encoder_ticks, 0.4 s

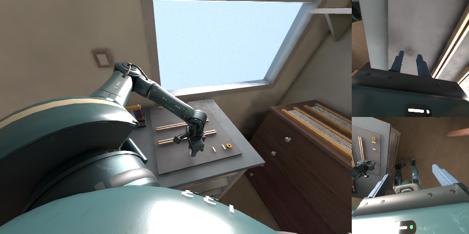R joints 150 30 -117 91 -41 98 -128, 390 -146 473, 0 0 -100, 0 -100 0, 110. L joints 88 57 -117 119 -106 66 35, 362 240 37, 0 0 -100, 51 86 0, 34. Torso joints 453. Base. Head 47 42. Camera 86 61 548, 51 54 -67, 73 -68 0
3749,2391,717,3083,1582,3166,591,110,3046,2696,720,3402,844,2800,2445,34,453,0,0,2048,2583,2526

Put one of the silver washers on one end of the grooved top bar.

3749,2391,717,3083,1582,3166,591,110,3031,2691,716,3393,831,2788,2447,34,453,0,0,2048,2583,2526
